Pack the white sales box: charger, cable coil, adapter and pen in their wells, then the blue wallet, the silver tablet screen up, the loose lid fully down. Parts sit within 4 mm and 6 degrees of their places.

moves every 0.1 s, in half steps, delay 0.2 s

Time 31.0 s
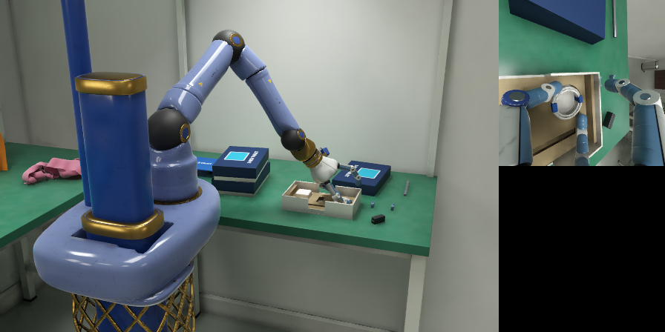C518 R575652635568573511553462424074t500457645i541523646m462522646e485540637

Rt500488503m506499500
Rt500492504
Rt500494504
Rt500495503m501499500
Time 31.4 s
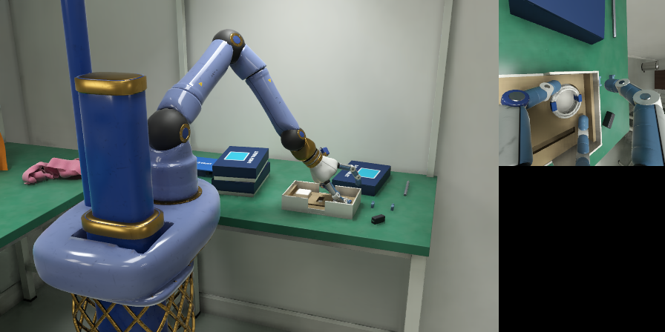C518 R575652635567573511553462424075t500456647i541523646m462525647e485540636

R502508503499500498500t500494501
Rt500492499
Rt500490497
R504502502t500496498i497499500m498498499
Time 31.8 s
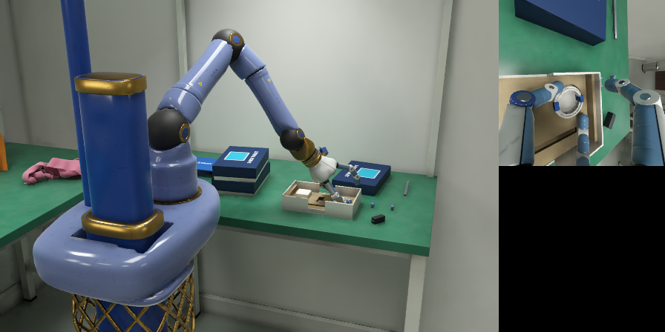C518 R574652635567573512553463424071t500460648i541523646m464524647e485540636

R503480500t500496500
R503456500500502500500
R509446488500512500500
R519446475500524503500
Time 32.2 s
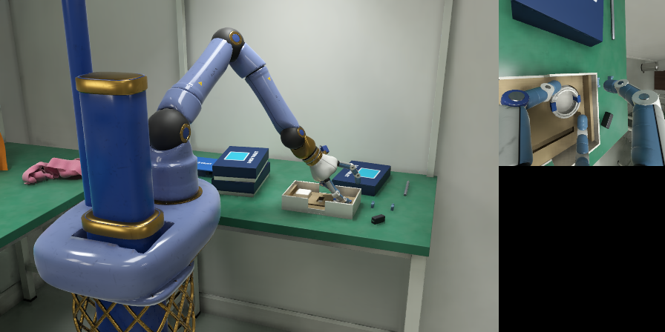C518 R575649635568573511553462424073t500456646i539523646m462522646e484539636

R525460467501532504500t500501500
R528474461501536504500
R529482459501538504500
R529488459501538504500
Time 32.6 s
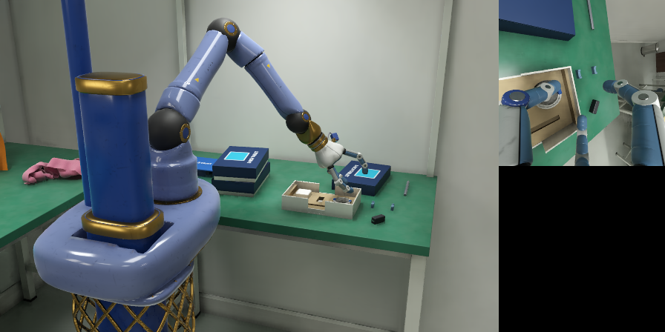C518 R579639629567574499539464415073t500456646i538522646m462522646e482532631

R529498459501538502500
R528508461501538502500
R528514461502538503500
R529518459502536503500e535536506
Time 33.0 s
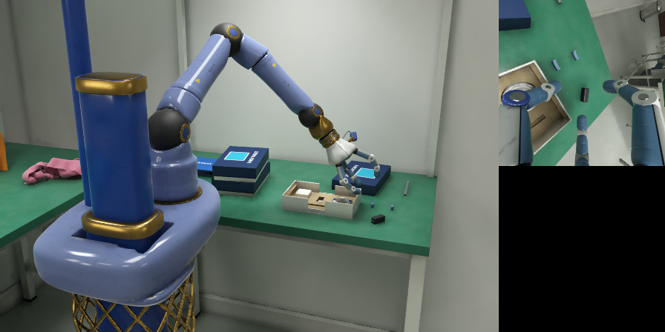C518 R585638619562576481513466407073t500456646i538522646m462522646e484535633

R529520459504536502500
R526522459504536502500
R523522461503534500500
R522522467503530500500
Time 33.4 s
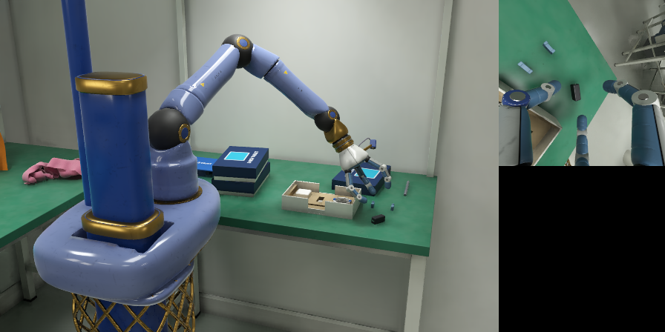C518 R591642610552579467487469406072t500456646i538522646m462522646e491543635

R514522479501520502500
R509522488500510500500
R503514495
R500506497500502500500
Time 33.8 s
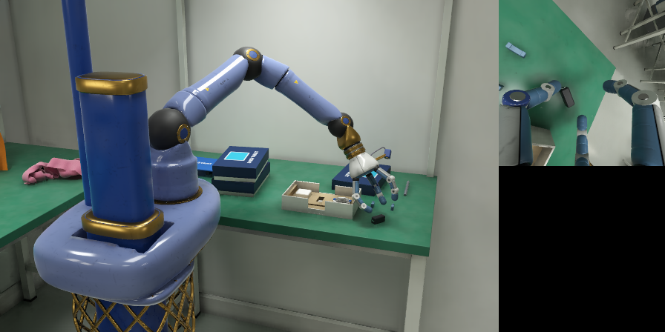C518 R595647603544580459470470410072t500456646i538522646m462522646e498552635

hold
hold
hold
hold
hold
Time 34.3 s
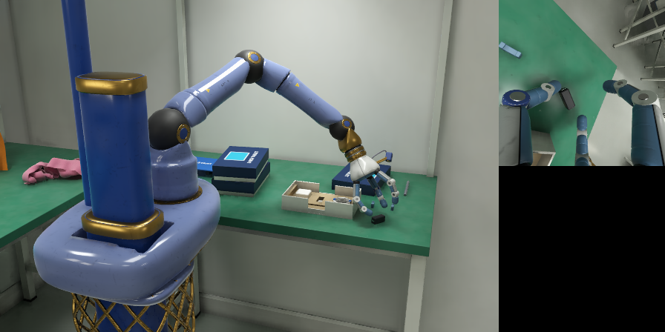C518 R595649603544580458468470410072t500456646i538522646m462522646e499554635

R502514499502498499500
R503528498
R502530499
R500526500
R500514500
